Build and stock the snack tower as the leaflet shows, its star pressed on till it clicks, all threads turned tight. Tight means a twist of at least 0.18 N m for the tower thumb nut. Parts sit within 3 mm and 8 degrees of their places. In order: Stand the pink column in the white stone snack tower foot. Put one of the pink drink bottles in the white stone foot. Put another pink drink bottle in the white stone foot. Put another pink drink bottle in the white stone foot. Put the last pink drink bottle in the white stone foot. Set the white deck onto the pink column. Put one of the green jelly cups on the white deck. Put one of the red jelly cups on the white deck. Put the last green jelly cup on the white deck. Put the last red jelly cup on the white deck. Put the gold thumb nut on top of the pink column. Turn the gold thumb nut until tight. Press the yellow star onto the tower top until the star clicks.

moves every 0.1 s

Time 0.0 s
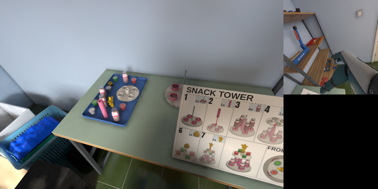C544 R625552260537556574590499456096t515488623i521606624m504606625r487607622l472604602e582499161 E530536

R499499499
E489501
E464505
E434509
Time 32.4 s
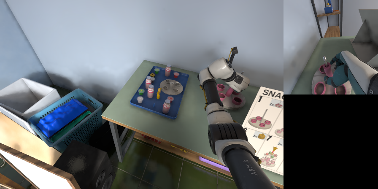C546 R627618386538574556582501443028t515517624i515577626m506544574r490541566l479540559e567601297 E486537

Rr500499501
R498497497l500499501
R494489490500499499500
R488480482500496499500
R482477477501491499500
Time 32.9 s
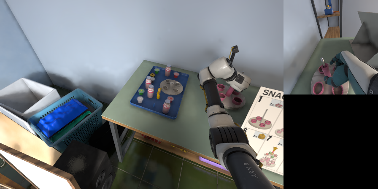C546 R625614383537573557584500445028t515517624i515577626m506544574r490540566l478539560e569604293 E486537

R478479476501487500500
R472484476501484500500
R466487476501482499500
R462492476501480499500
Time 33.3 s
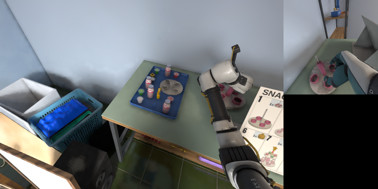C546 R613607374524572565594500465028t515517624i515577626m506544574r490540566l478539560e576613281 E486537

R460495477502480500500
R459498478502480500500
R459501480501480500500
R458503481501480500500
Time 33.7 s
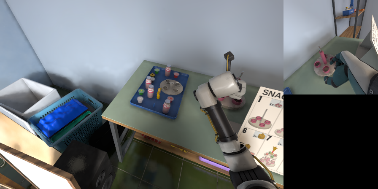C546 R596606365505570571600500493028t515517624i515577626m506544574r490540566l478539560e583619268 E486537

R457504482502480500500
R457505483502480500500
R457506484501480501500
R457507485502480501500
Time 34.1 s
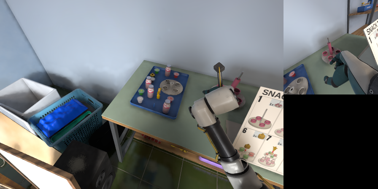C546 R578608358484568571598500521028t515517624i515577626m506544574r490540566l478539560e583623257 E486537

R457508486502480501500
R457509487502481501500
R456510488502480501500
R456512490502480501500
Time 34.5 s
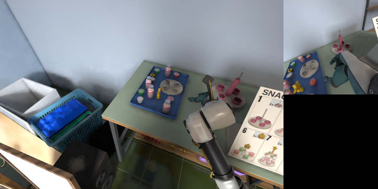C546 R560612352464566566588500548028t515517624i515577626m506544574r490540566l478539560e576630248 E486537

R456513492501480501500
R461515496501482501500
R469515501502485501500
R480511503501490500500
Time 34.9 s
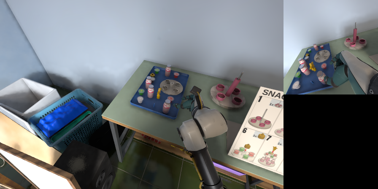C546 R544618350447564556573500569028t515517624i515577626m506544574r490540566l478539560e566635242 E486537

R491505501
hold
hold
R498499499
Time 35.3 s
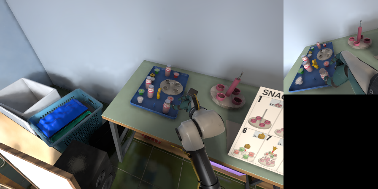C546 R542619351446565554570500571028t515517624i515577626m506544574r490540566l478539560e565635242 E486537

hold
hold
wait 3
R498500500
hold
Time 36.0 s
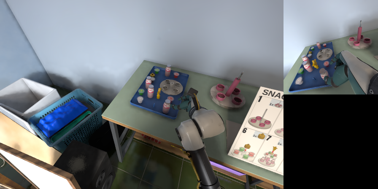C546 R542619351446565554570500571028t515517624i515577626m506544574r490540566l478539560e565635242 E486537

hold
R497501500t500501501i500498500
R493505503t500503500i500496499
R490510508t500507499i500492499m500500498r500500498l501501498
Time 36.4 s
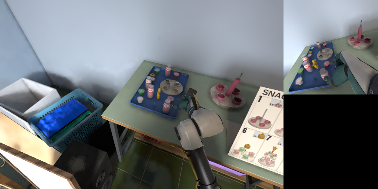C546 R541620352446565554570500571027t515518625i515575625m506544574r490540566l478539560e562636243 E486537

R487514511t500503500i500497500m500499500r501500500l501500500
R486515512t499500500i499502500m500500501r500500501
R487513510m500500501r500500501l500500501
R490509508
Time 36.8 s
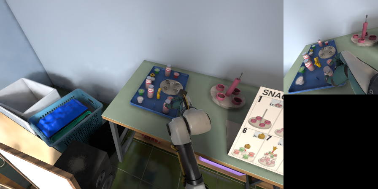C546 R536626357446565553570500571023t515520624i515574625m506543574r490540566l479539560e551638244 E486537

R493505504t500499500
hold
hold
hold
Rt500505500i500496500
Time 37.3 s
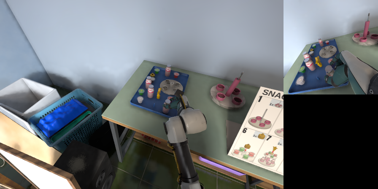C546 R535627358446565554570500571025t515519624i515575625m506543574r490540566l479539560e549638244 E486537

hold
hold
Rt500504500i500496500
Rt500503500i500496500
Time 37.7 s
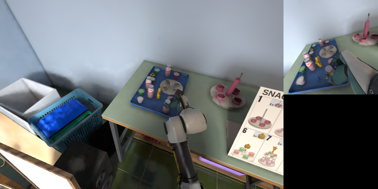C546 R535627358446565554570500571018t515525624i515571625m506543574r490540566l479539560e549638244 E486537

Rt500503500
Rt500504500i500496500
Rt500499500i500496500
Rt500503499i500497499
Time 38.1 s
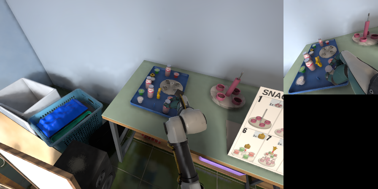C546 R535627358446565554570500571015t515526625i515568625m506543574r490540566l479539560e549638244 E486537

Rt500508498i501493498m500500498r500500498l500500498
Rt501514496i502489497m500500497r500500497
Rt501513497m500500497l501500497
R499493498500502500500m500500497r500500497
